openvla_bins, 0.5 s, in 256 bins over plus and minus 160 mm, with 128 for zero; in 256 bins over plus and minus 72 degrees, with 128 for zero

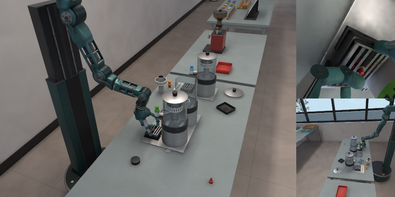R 12 183 1532, 39 85 34, 81 -15 -56, 70, tips 0 19 124, 48 28 153, -48 28 152. Base. Camera 1008, -5 -84 -54

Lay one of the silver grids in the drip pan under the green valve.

128 129 128 128 128 128 157 128 128 129 152 142 130 104 142 130 128 128 128
